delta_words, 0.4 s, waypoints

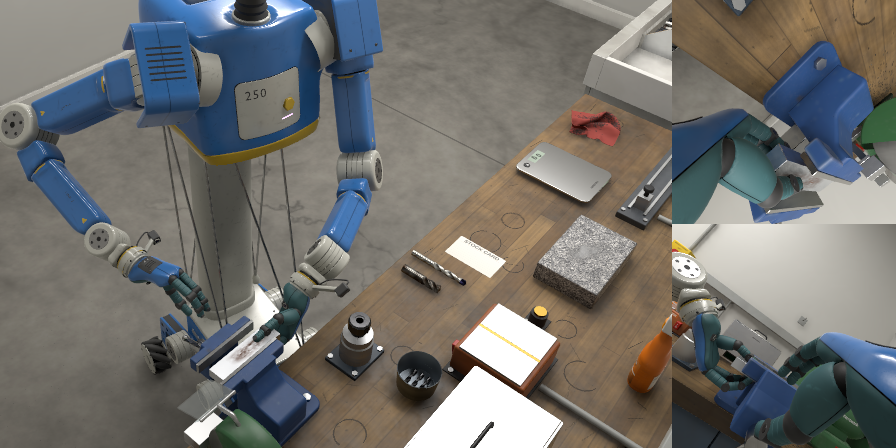R -196 1128 958, 62 70 -36, 51 -71 -49, 58, tips 15 10 125, 21 83 126, 4 84 126. L -68 1149 898, -64 -17 -75, 12 -99 12, 14, tips 15 -33 124, 22 -62 125, 4 -63 124. Base. Camera 2127, 5 68 73, 100 -7 0

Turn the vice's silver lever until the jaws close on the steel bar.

R left 51 down 42 away 5 tipnear 12 cw 4 tipright 5 open 1t500500500i500500500m500500500 L left 8 up 1 near 15 tipaway 0 close 14t504467484i497525488m500511496 B500500500
